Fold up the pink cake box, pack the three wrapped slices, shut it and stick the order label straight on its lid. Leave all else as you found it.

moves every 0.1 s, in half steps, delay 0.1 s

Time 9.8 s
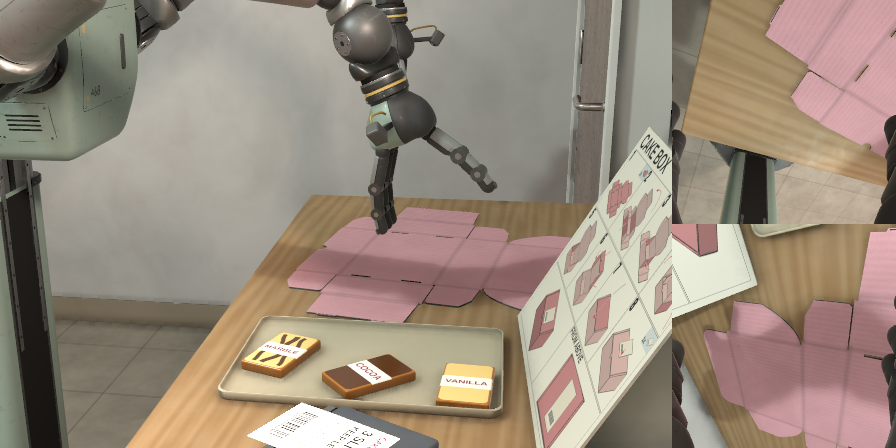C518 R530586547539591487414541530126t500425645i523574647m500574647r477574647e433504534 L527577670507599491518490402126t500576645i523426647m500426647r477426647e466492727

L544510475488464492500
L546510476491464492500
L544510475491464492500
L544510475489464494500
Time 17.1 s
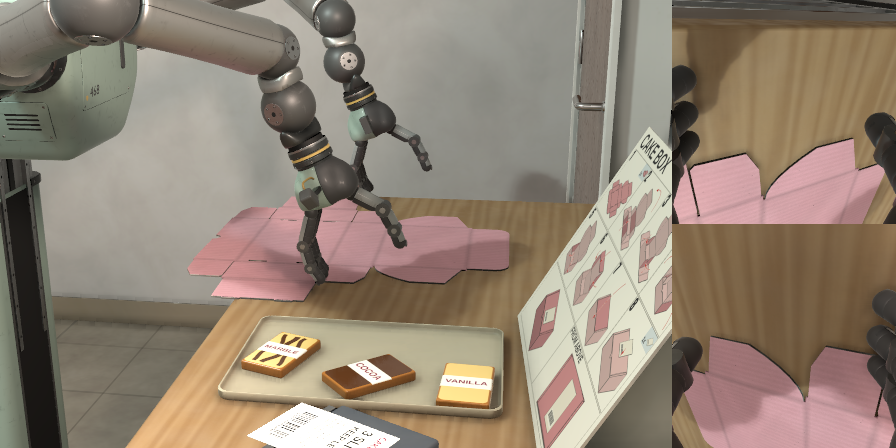C518 R507611569540591493410541516106t500437645i523561646m500561647r477564646e430517525 L526611682540592493590460484107t500563645i523439647m500438646r477435646e469520750

Rr500497501 Lm500501500r500504501
Lm500501500
hold
hold
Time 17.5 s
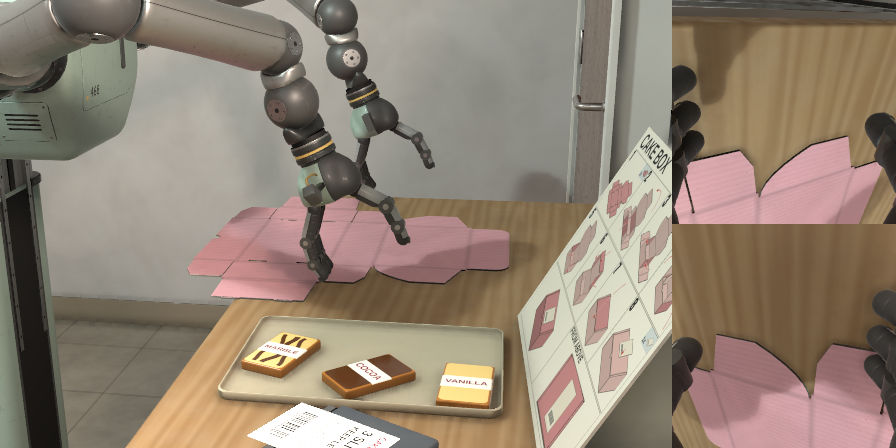C518 R507610569540591493410541516106t500437645i523561646m500561647r477561647e430516525 L527610682540592493590460484106t500563645i523439647m500439647r477439647e469519750

R499500498 L502498499
R500500497 L503498497
hold
L499498498
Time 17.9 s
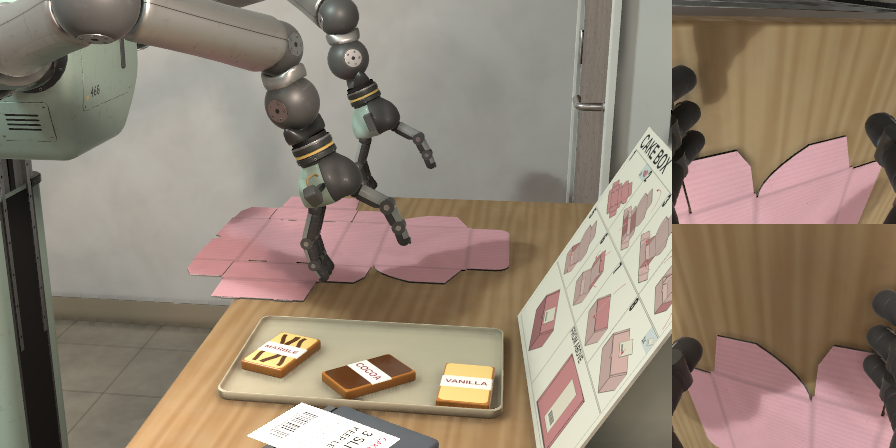C518 R507610569540591493410541516106t500437645i523561646m500561647r477561647e430516525 L527610682540592493590460484106t500563645i523439647m500439647r477439647e469519749

hold
hold
R473498539 L500500455501500510500
R451496577 L503500410503500521500
R443496590e537480542 L506502391507500526500e552490367
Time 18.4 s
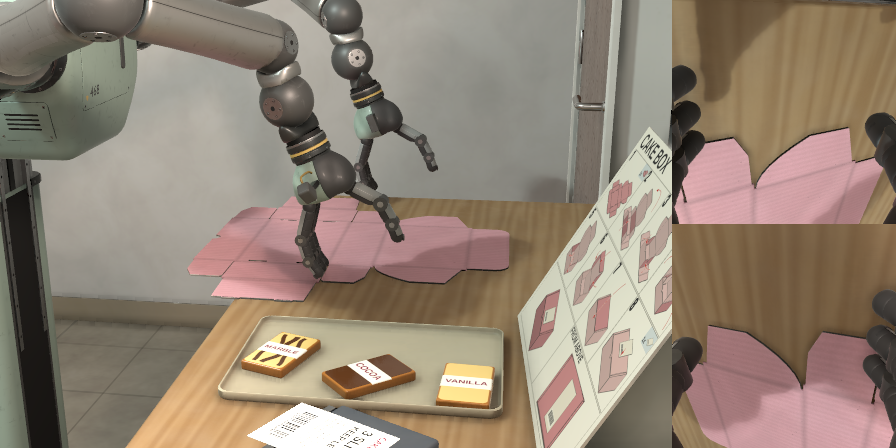C518 R503610574540591493410541516106t500437645i523561646m500561647r477561647e431516526 L528610675535593493592464484106t500563645i523439647m500439647r477439647e471519745

R441498591 L506502388507498526500e541494361
R443496590 L503502391504498526500e530504360
R443494592 L500502394504500526500e519510354
R443494592 L503500394504500526500e504506340
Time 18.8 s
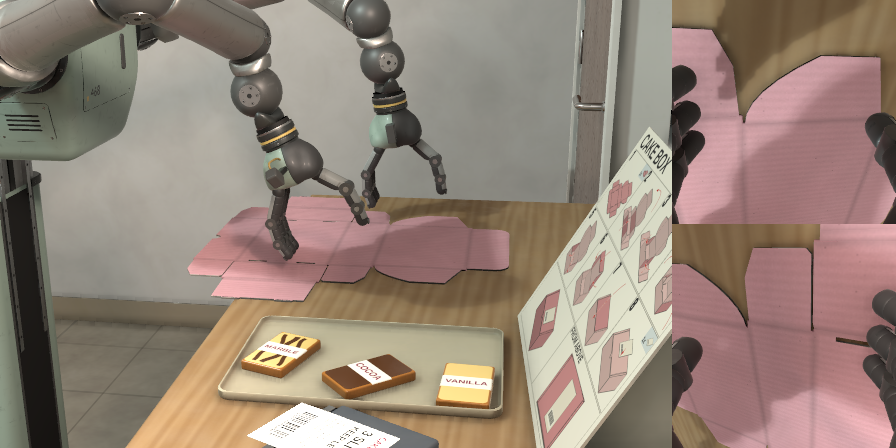C518 R492609594540591493410541516106t500437645i523561646m500561647r477561647e439512536 L529612651515599498597485483106t500563645i523439647m500439647r477439647e480518717

R443496592e545466591 L503500400504500523500e489508338
R443496590500500500500e538456605 L501498438502500514500e483508395
R444496585e531468603
R463496558
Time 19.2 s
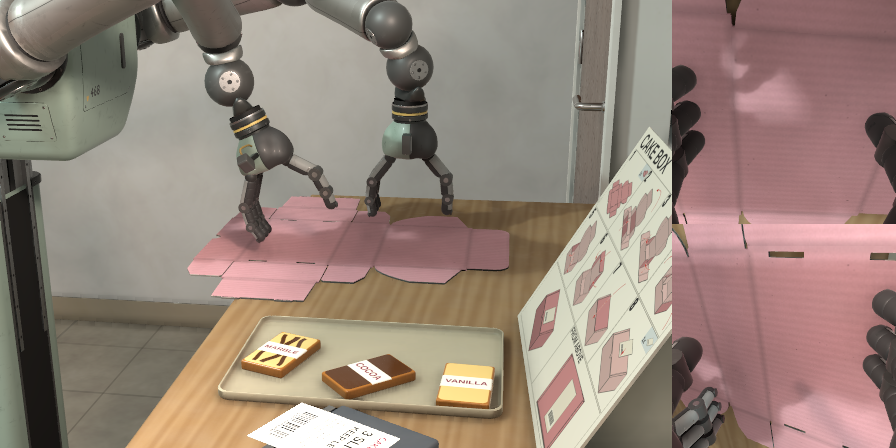C518 R479609614540591493410541516106t500437645i523561646m500561647r477561647e448504556 L529612634500600501598500483106t500563645i523439647m500439647r477439647e479519687

hold
hold
L499500496
R499500498
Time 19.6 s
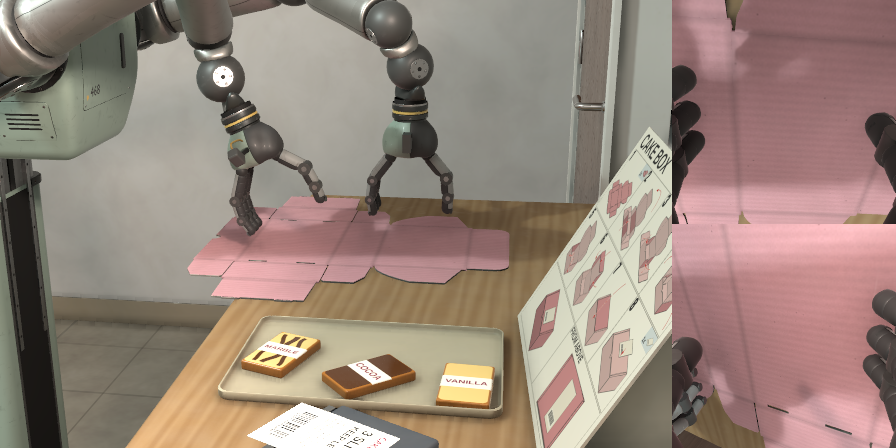C518 R477608619540591493410540516106t500437645i523561646m500561647r477561647e451502564 L530612635500600500598500483106t500563645i523439647m500439647r477439647e479519687

B499500500
B491499500
B476498500
L491494502 B461496500
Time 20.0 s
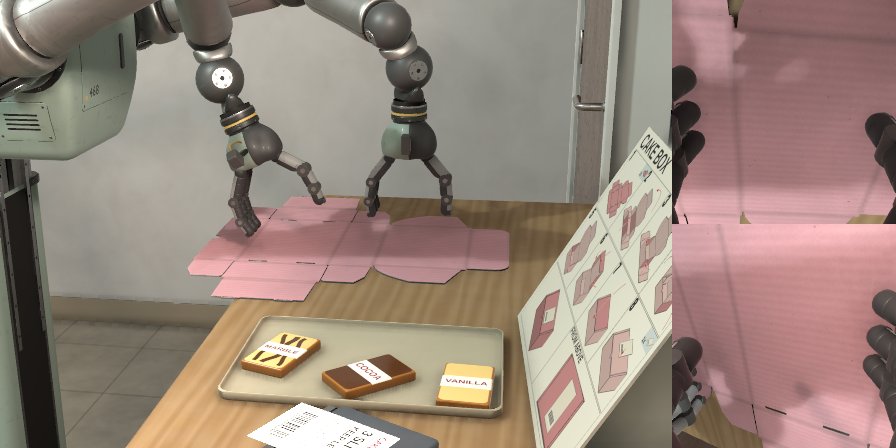C518 R475609619539592493410540516106t500437645i523561646m500561647r477561647e449502564 L528613635500600500598500483106t500563645i523439647m500439647r477439647e478519687

B452495499
B450494499
B456495499
B468496499
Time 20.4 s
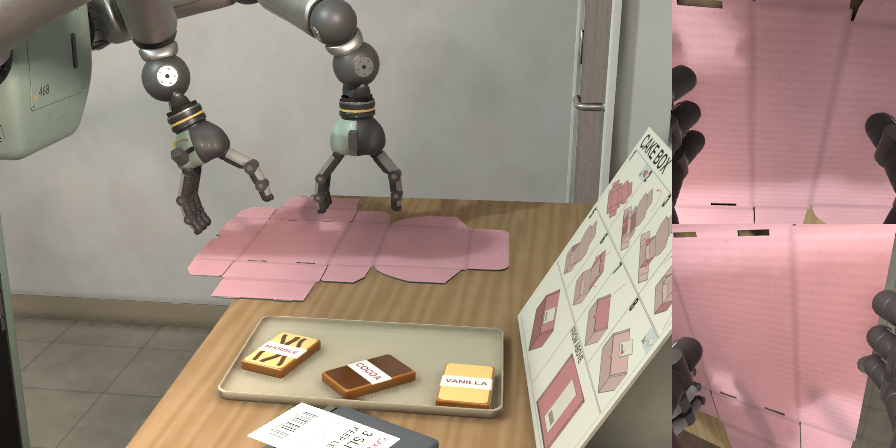C518 R452608620540591493410541516106t500437645i523561646m500561647r477561647e430502565 L505611636501600500598499482106t500563645i523439647m500439647r477439647e459518689

B486499499
hold
hold
hold
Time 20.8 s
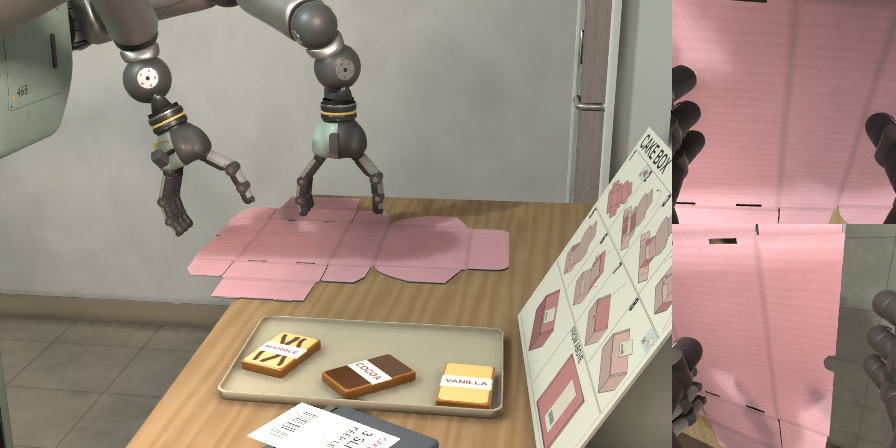C518 R448609620540592493410540516106t500437645i523561646m500561647r477561647e421503565 L501613636501600500598500482106t500563645i523439647m500439647r477439647e450519687

hold
hold
hold
hold
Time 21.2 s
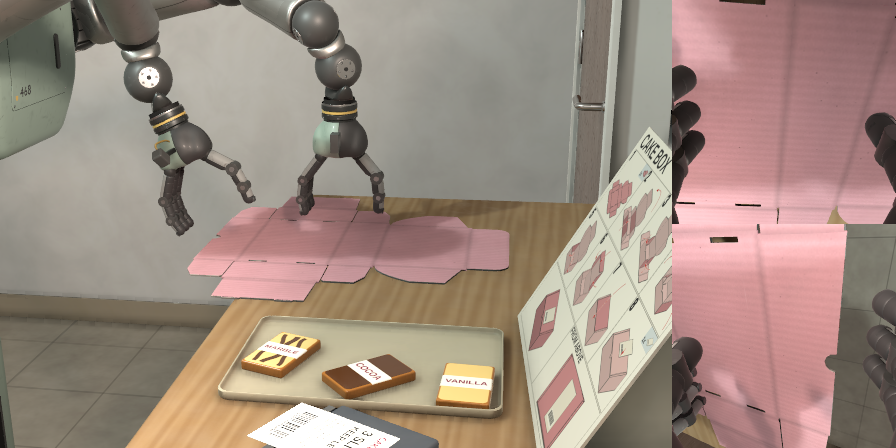C518 R447608620540591493410541516106t500437645i523561646m500561647r477561647e422502565 L500612636501600500598499482106t500563645i523439647m500439647r477439647e451519689

hold
hold
R497480500t500501500i500498500m500499500 L497480503i500501500
R497464500t500504500i500496500m500496500r500496500e482470497 L497470503t500497500m500501500r500501500
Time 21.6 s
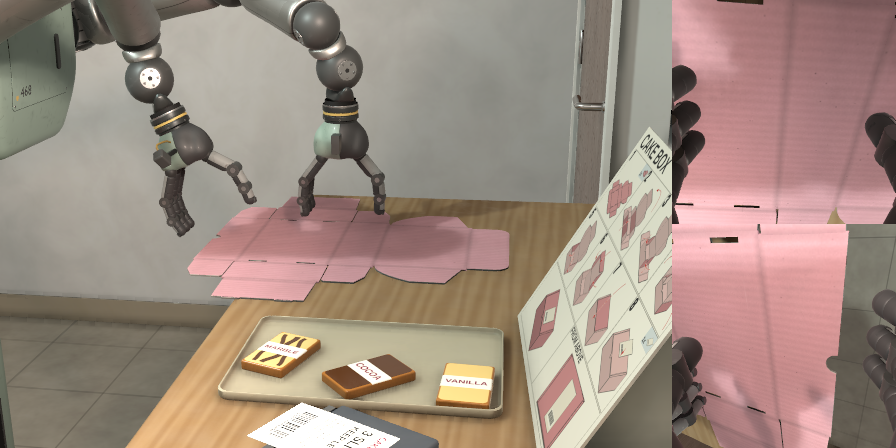C518 R448608620540592493410540516106t500437645i523561646m500561647r477561647e421502565 L501612636500600500598500482106t500563645i523439647m500439647r477439647e450519688

R497482503t500505500i500495500m500495500e490478504 L498494501t500486502i500507501m500507501r500507501
R500510503i500495500m500495500r500496500e504504505 L498528501t500498500i500502500m500503500r500503500
R501526502t500503500i500495500m500495500r500496500 L500530500t500493501i500504501m500504501r500504501
R503528500t500503500m500497500r500496500 Lt500485500i500508501m500508501r500508501
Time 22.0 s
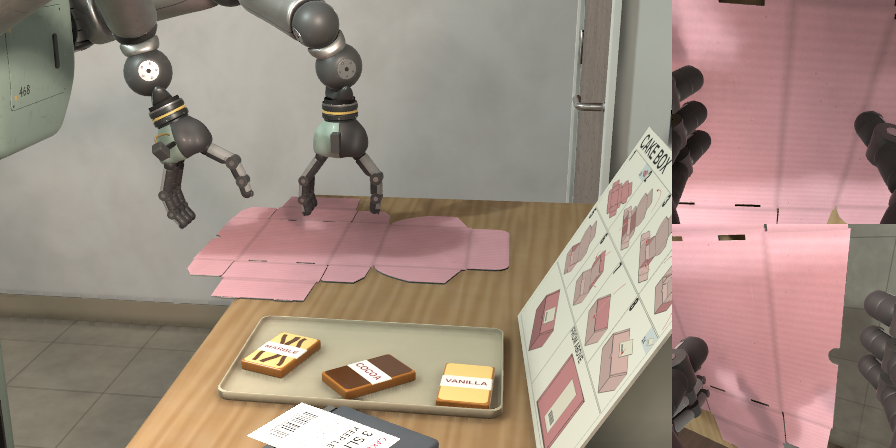C518 R448606620540591493410540516096t500441645i523555646m500555647r477557647e420499566 L501613636500600500598500482096t500557646i523443647m500443647r477443647e450519688

R500516500t500503500 L497498503t500503499i500499499m500499499r500499499
R496504501t500500501r500501500 Li500496499
Rt500505501i500496501m500496500r500497500 Lm500495499r500495499
Rt500501500i500500501m500499500r500499500
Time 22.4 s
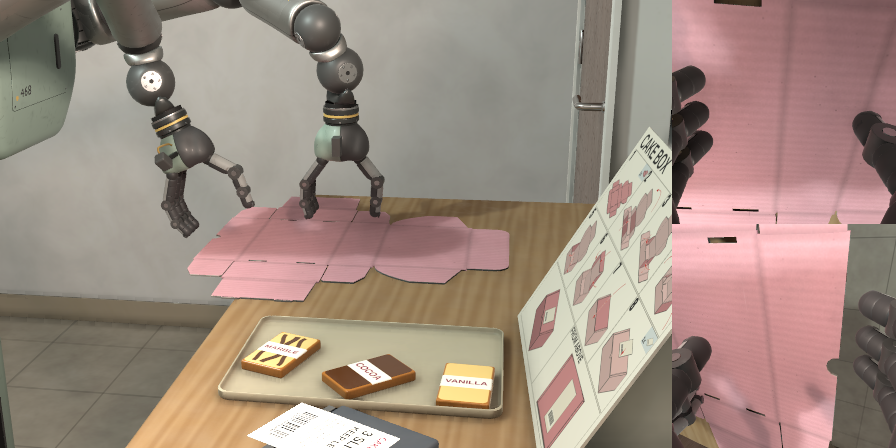C518 R448610620540591493410540516093t500443645i523553646m500553647r477555647e421502566 L501613636501600500598499482095t500556646i523443647m500444647r477444647e451520688

R498500501499498498500t500504500i500498500m500498500 L500504500
R496512501498498494500t500500499r500499500 L500528500
R494526502499500490500t500503500i500497500m500497500r500496500 L498548501
R493530504499500487500i500499500m500499500r500500499 L498544501
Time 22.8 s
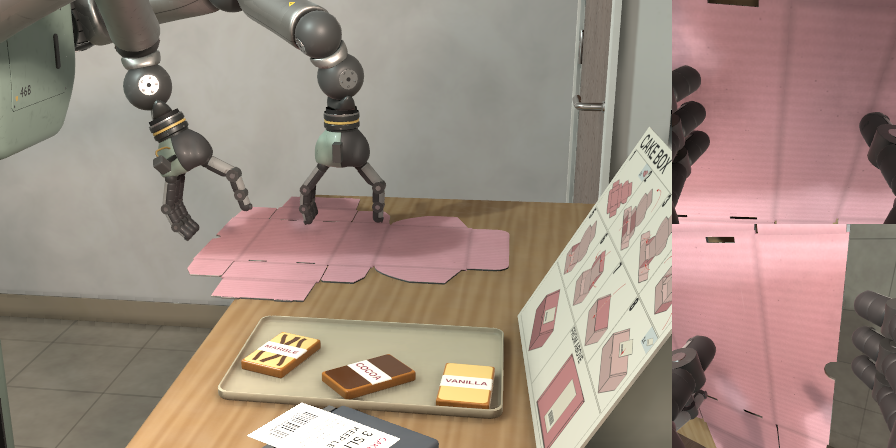C518 R448612620542590492411543515087t500446645i523550647m500551647r477553647e422502568 L501618636500600500598500482099t500559645i523442647m500442647r477442647e451521688

R491530505498500489500t500509500i500495500m500495500r500496500 L497528500
R493530504497500487500t500501500i500499500m500499500r500499500 L497514500
R494530502498500489500t500502500i500498500m500497500r500495500
R496520501499500493500t500505500i500496500m500496500 L496512501500500497500
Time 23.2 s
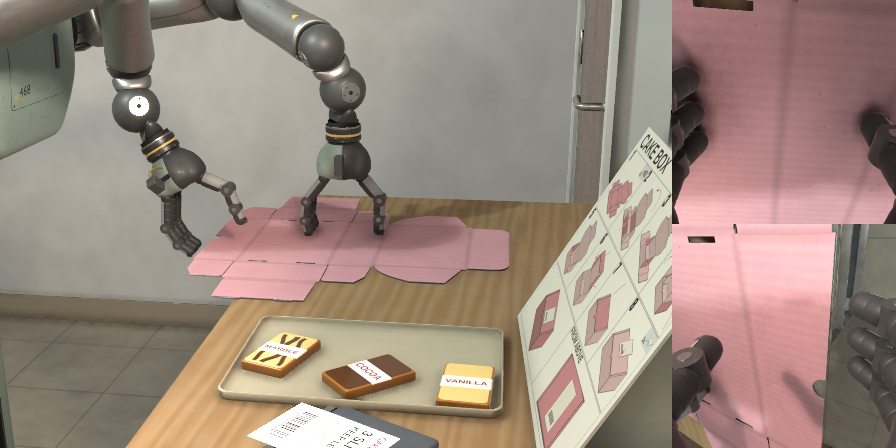C518 R447619621551586491415551515080t500450645i523547647m500548647r477550647e427507575 L501621636499600500598501482100t500559645i523442647m500442646r477442646e451525687

Rt500519499i500489500m500489500r500489500
Rt500501500i500499500m500499500r500499500
Ri500503500
Rm500505500 Lt500501500
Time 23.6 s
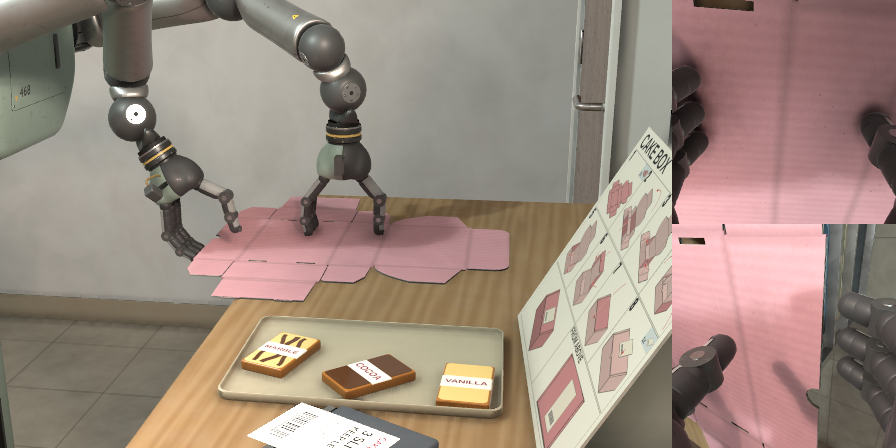C518 R446620621552585491416553515067t500458645i523542647m500543647r477544647e428510579 L501621636499600500598501482100t500559645i523442646m500442646r477442646e451525686

hold
Lr500501501
L497516500
hold
hold
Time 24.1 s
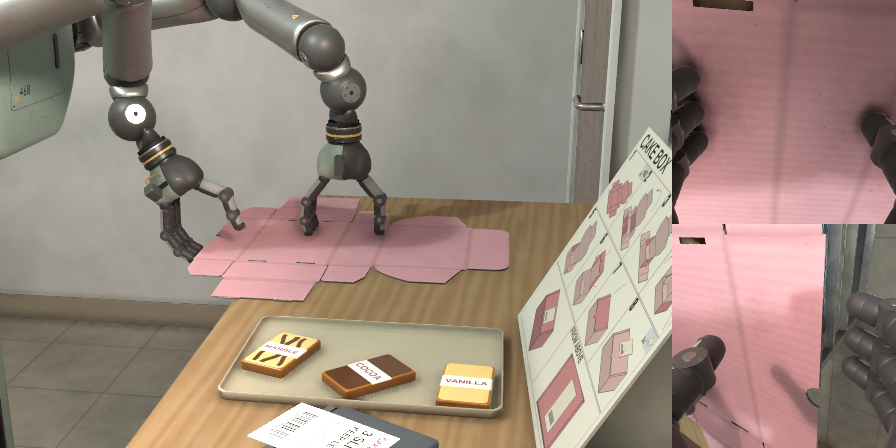C518 R446620621552585491417553515076t500452645i523546647m500546647r477546646e428509578 L501621636499600500598501483101t500560645i523442646m500442646r477441646e451525686

hold
R523500496r500499500 Lt500501499m500501501
R542496493t500505500i500497500m500497500r500497500
R536484493501500502500t500501500i500499500m500499500r500498500e488488468
R521470497501500504500t500504500i500496500m500495500r500496500 Lt500501500
